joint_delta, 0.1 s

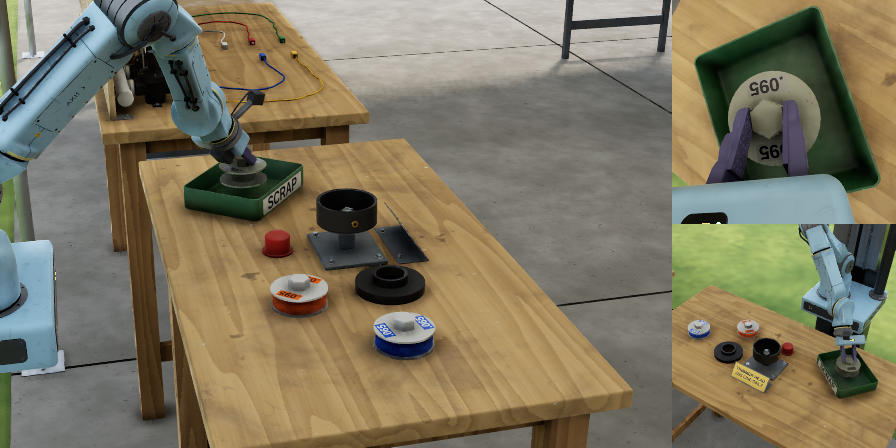R joints 8 41 46 119 45 -21 118, 555 286 84, 51 48 -71, 68 -73 0, 29. Torso joints 503. Camera 250 -1675 837, 21 89 -41, 97 -24 0

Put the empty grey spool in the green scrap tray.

R507543513505480456517471
